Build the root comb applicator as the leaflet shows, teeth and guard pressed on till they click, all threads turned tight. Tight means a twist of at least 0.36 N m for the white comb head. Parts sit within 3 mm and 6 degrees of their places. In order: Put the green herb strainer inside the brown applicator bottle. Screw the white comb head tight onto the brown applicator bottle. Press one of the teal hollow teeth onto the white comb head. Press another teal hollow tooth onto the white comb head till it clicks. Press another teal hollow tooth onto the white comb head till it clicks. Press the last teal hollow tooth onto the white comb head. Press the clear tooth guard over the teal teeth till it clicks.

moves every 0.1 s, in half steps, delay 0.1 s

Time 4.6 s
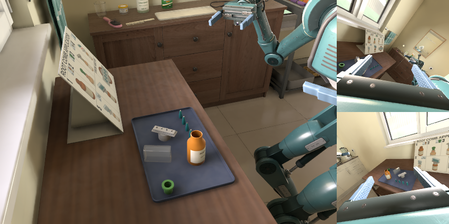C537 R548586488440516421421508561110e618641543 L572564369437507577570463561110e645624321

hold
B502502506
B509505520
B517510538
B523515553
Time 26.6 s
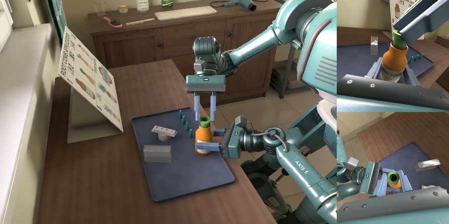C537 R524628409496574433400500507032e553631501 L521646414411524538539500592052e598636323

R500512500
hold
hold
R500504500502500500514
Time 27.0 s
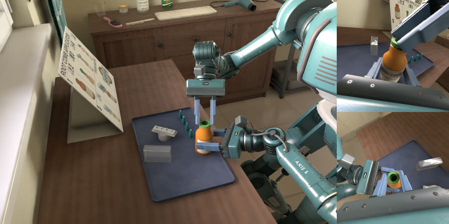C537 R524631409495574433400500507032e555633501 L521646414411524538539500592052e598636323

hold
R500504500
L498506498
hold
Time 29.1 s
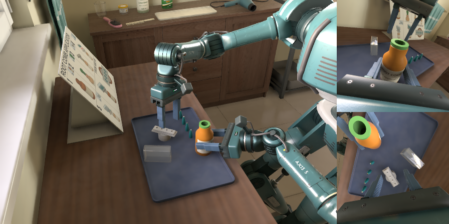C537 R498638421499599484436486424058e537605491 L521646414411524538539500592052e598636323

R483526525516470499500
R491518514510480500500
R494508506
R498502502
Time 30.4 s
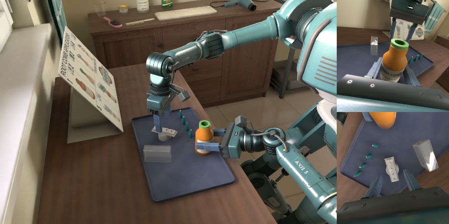C537 R493646427500600500461500408058e536604488 L521646414411524538539500592052e598636323

R500538502
R500546502
R500544502
R498532502
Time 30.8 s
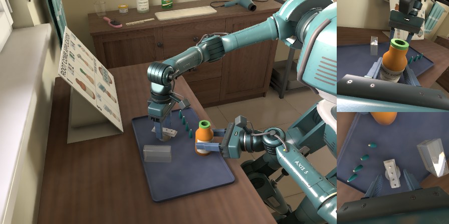C537 R493654428500600500462500408058e537607488 L521646414411524538539500592052e598636323

R498518500
hold
hold
R500500500500500500460
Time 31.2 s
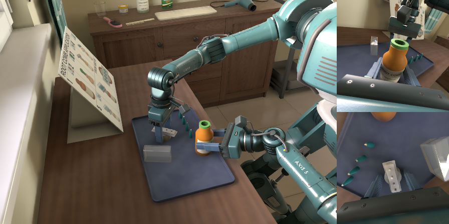C537 R493657428500600500462500408058e538608488 L521646414411524538539500592052e598636323

R500500500500500500460
R500500500500500500460
R500500500500500500460
R500500500500500500490
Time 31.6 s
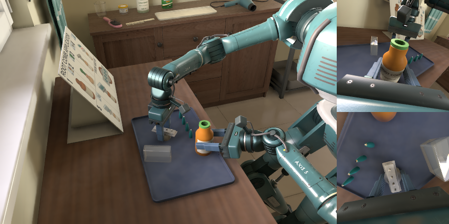C537 R493657428500600500462500408041e538608488 L521646414411524538539500592052e598636323

R500500500500500500490
R500500500500500500490
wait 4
R498488500
R500476500498498500500
R512466510490486502500
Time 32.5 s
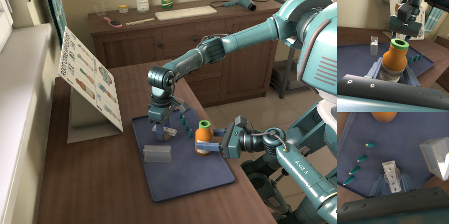C537 R493655428500600500462500408041e538608489 L521646414411524538539500592052e598636323

R525462521480474503500
R535462529472468503500
R543464530468466499500e529520583
R549460530468470493500
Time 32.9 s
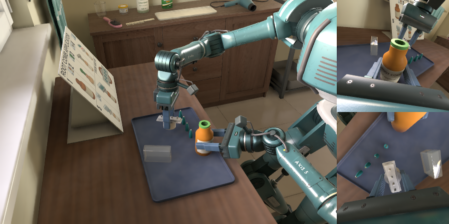C537 R499648432499599484480484403041e540608500 L521646414411524538539500592052e598636323

R553456526470478487500
R557450520473490479500
R559446514479504469500
R558442504486520458500
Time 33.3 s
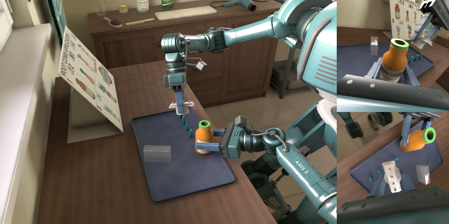C537 R510638438513592464489465407041e545611514 L521646414411524538539500592052e598635323

R556440494494534452500
R549442480504548450500
R543446470512558448500e486474497
R537452461520568447500e482468491
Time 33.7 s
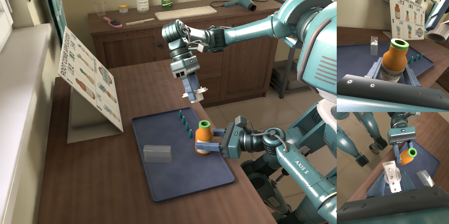C537 R522625436531584456452474416041e546610516 L521646414411524538539500592052e598635323

R528460453528576449500
R520472447534580457500
R510482448539578467500
R502492452539572479500
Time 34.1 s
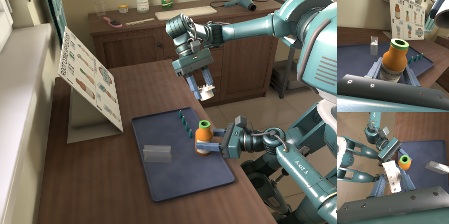C537 R527618426535583456413512453041e542604512 L521646414411524538539500592052e598636323

R498500456540564489500
R495506462538556497500
R493510468536550503500
R493514472534544507500
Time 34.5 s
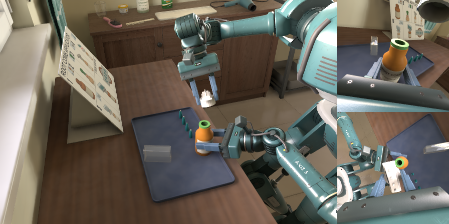C537 R527618418525591466403525496041e537597502 L521646414411524538539500592052e598636323

R493514476532540509500
R491514478530538513500e488454456
R491514480531536515500e490448454
R491520484527530515500e494464458
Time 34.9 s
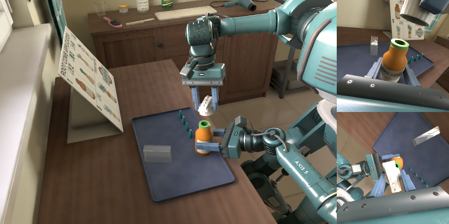C537 R526621413510598484406515530041e534589492 L521646414411524538539500592052e598636323

R493526486520524511500
R496528492512514508500
R498528496
R500518500
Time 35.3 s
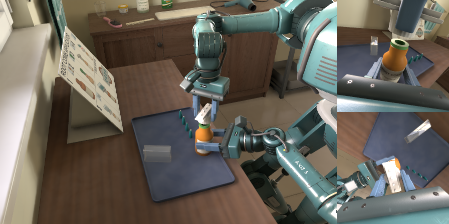C537 R525626410500600499412500548041e533585485 L521646414411524538539500592052e598636323

hold
R500500500
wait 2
R500504502
R500506506
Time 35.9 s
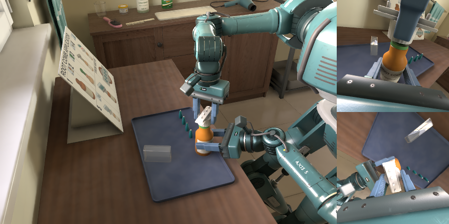C537 R525628410500600499412500548041e533586485 L521646414411524538539500592052e598636323

R500510504
R500510502
R502510500
R502510500
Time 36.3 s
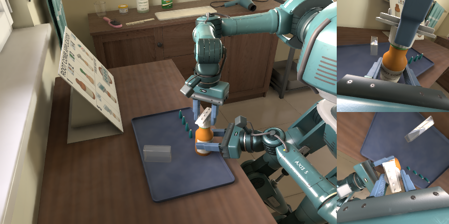C537 R525630411500600499412500548041e533587486 L521646414411524538539500592052e598636323

R500514500
R500514500502500498500
R500510500
hold
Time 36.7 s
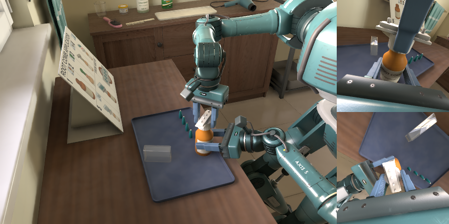C537 R525632411500600499412501548041e533588486 L521646414411524538539500592052e598636323

hold
hold
R500504500
R498508500
R498508500
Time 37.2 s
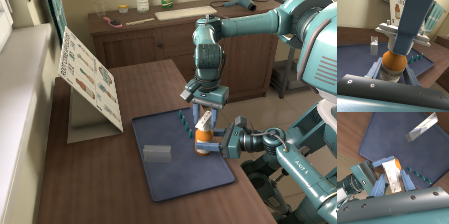C537 R525633411500600500412501548041e533589486 L521646414411524538539500592052e598636323

R500504500498504500500
R500504500498524500500
R500504500500548500500
R498504500500576500500
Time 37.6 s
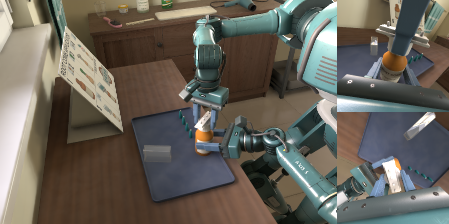C537 R525633411500600500415500553041e533589486 L521646414411524538539500592052e598636323

R498504500498598500500
R498504500498608500500
R498504500500610498500
R498504500500610498500
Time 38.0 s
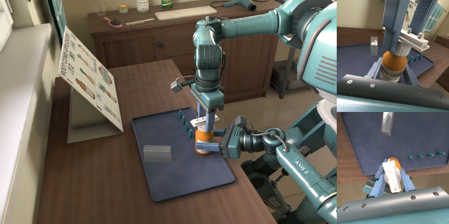C537 R525633411500600500473500596041e534590485 L521646414411524538540500592052e598635323

R498504502500610500500
R498504502500610500500
R498504502500610498500e498490504
R498504502500610498500
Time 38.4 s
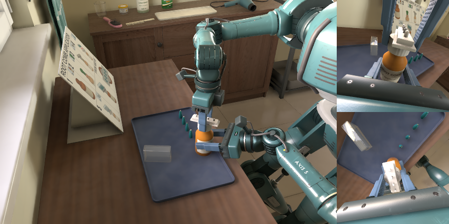C537 R525633410500600500549500587041e534591485 L521646414411524538540500592052e598635323

R498502502500608498500
R498502502500594498500
R500502504500572498500
R500502504500546500500
